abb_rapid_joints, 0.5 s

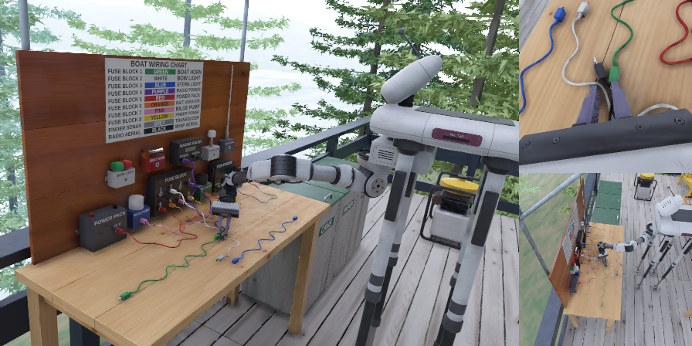R joints -50 100 119 86 99 101 -150, 717 264 19, -32 62 -71, 89 46 0, 20. Torso joints 613. Base. Camera -52 1485 732, 44 -85 -30, -87 -49 11
MoveAbsJ [-50.2,100.0,119.4,86.0,99.4,100.7,-150.5], vmax, fine, tool0;
g_MoveTo 19.5;
Set_torso [613.3];
Set_base [0.0,0.0,0.0];

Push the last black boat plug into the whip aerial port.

MoveAbsJ [-50.7,100.9,117.8,81.2,94.5,105.1,-153.1], vmax, fine, tool0;
g_MoveTo 23.5;
Set_base [0.1,0.0,0.0];
